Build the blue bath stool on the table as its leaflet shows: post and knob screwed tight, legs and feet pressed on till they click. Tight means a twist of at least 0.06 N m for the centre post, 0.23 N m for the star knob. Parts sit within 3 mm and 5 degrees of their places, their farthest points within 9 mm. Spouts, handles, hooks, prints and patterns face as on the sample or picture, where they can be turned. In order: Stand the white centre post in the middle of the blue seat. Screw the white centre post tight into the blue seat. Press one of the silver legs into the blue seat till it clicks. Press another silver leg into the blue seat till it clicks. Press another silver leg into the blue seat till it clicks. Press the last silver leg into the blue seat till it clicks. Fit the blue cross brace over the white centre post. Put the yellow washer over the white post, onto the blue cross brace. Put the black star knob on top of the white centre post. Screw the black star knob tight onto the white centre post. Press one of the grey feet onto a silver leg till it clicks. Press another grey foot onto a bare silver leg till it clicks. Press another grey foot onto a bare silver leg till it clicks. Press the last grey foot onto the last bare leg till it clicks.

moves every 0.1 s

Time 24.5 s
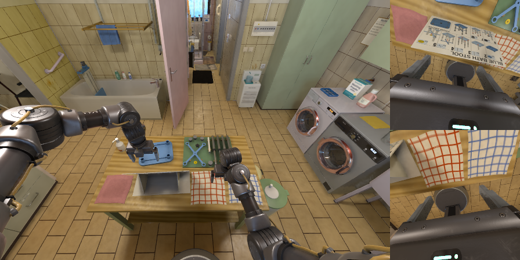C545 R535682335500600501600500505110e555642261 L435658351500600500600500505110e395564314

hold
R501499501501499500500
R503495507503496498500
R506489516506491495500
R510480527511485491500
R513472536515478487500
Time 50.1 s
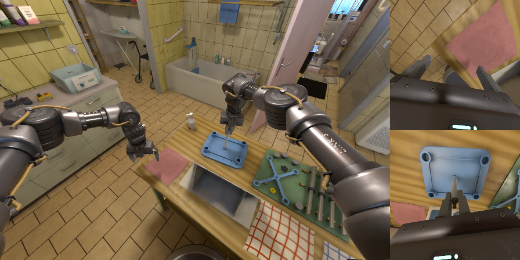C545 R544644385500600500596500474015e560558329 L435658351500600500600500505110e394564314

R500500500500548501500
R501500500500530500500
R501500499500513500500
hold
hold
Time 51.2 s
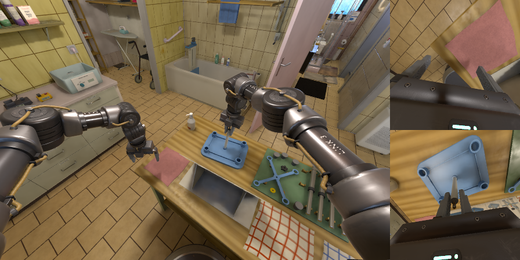C545 R544644385500600500581500442021e558560328 L435658351500600500600500505110e394564314

R500499500500475500500
R500499500500458500500
R500500500500447500500e507489501
R500500500500442500500
R500499500500440500500
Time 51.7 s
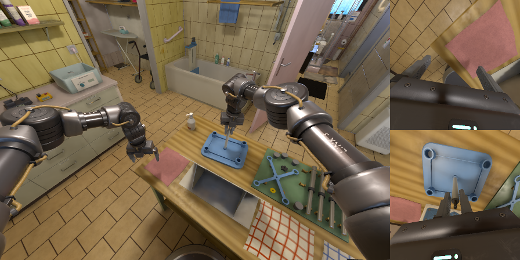C545 R544644385500600500600500495021e561557329 L435658351500600500600500505110e394564314

R500500500500440500500
R500499500500439499500
R500500499500440499500
R500499500500440500500e500498500
R500500500500440500500
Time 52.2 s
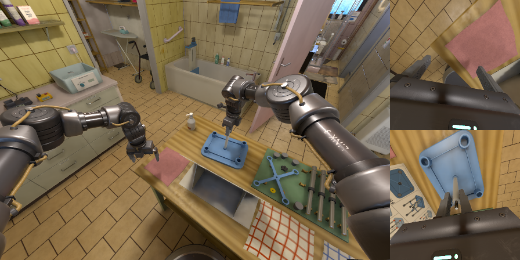C545 R544645385500600499549500587021e562553329 L435659351500600500600500505110e395564314

R500500500500440500500e500504500
R500501500500439499500
R500500500500439499500e500502500
R500499500500439499500
R500499499500439499500e502501500
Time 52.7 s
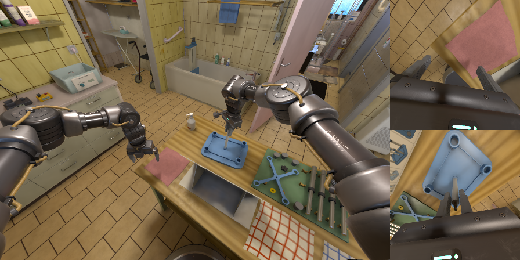C545 R544645385500600500461500592021e562553329 L435659351500600500600500505110e395564314

R501499500500440499500
R500500500500440500500e501502500
R500500500499439500500
R500500500500439500500e502501500
R500501500500440499500
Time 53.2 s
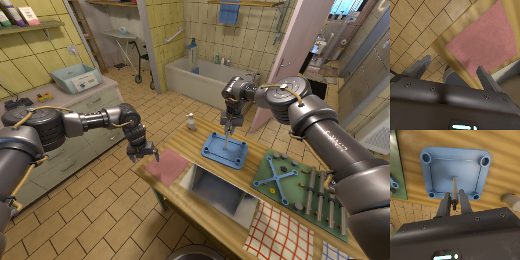C545 R544646385500600500400500506021e562553329 L435660351500600500600500505110e395565314

R500500500500440499500e501502500
R500500500500439499500
R500500499500439500500e504501500
R500499500500439500500e503499500
R500499500499440500500e499501501
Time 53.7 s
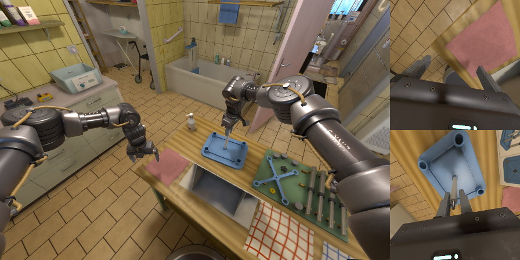C545 R544645385500600501441500419021e563553329 L435659351500600500600500505110e395565314

R500500500499439499500e498501501
R500499500500440499500e500498500
R500499500500442500500
R500500499500448500500
R500501499500462500500
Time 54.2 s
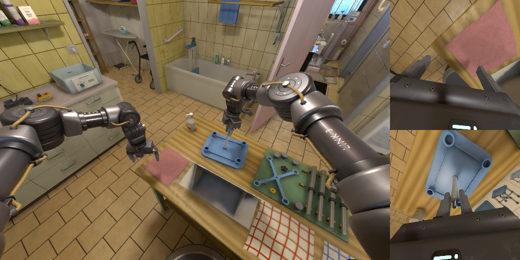C545 R544644385499600500533500406021e562550329 L435658351500600500600500505110e395564314

R500500500500480500500
R500499501500493500500
hold
R500499500500500500497
R500500499500501500496
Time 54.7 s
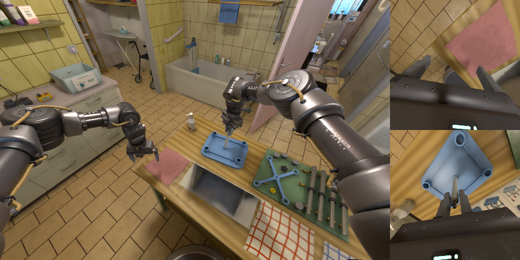C545 R544644385499600500550500413018e562549329 L435658351500600500600500505110e395564314

R500500499500501500497
hold
R500500500500500500497
hold
R500500500500509500500
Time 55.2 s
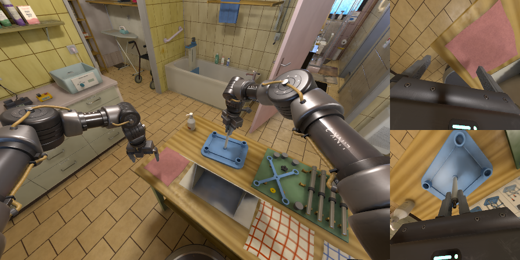C545 R544644385500600500549500413015e562549329 L435658351500600500600500505110e395564314

R500500500500525500496
R500500500500541500508
R500500499501552500500
R500500499501557501500
R501501499501559501500
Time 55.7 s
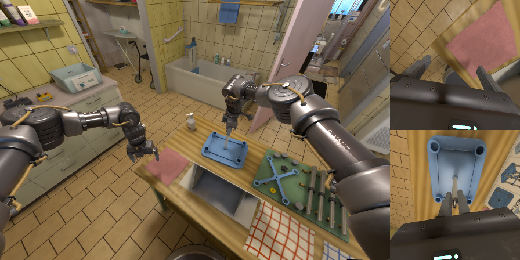C545 R544644385500600500476500403015e562553329 L435658351500600500600500505110e395564314

R501501499500560501500
R501500500500561500500
R500501500500559500500
R500501500501560500500e499504500
R500501499501560500500e503500500
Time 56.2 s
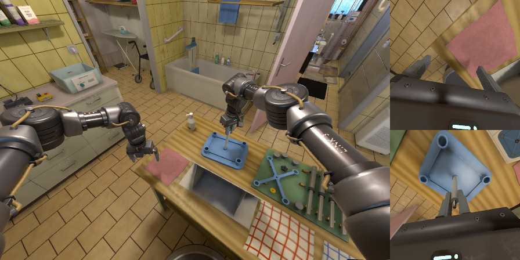C545 R544644385500600500409500459015e560558329 L435658351500600500600500505110e395564314

R500501499501559500500e502499501
R499501499500560500500e498500500
R499501500500560500500
R499500500500560500500e497499500
R498501500501560500500
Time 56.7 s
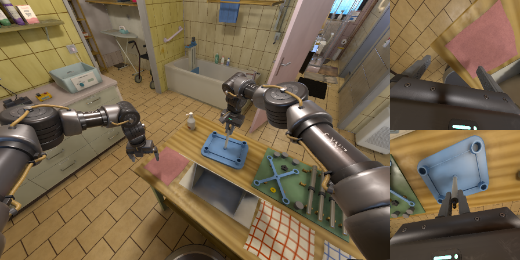C545 R544643385501600500422501563015e560557329 L435657351500600500600500505110e394564314

R498501500501559500500e499498500
R499500500500560501500
R498500500500560501500e498498500
R499500500500560501500
R499500500501560500500e502499500
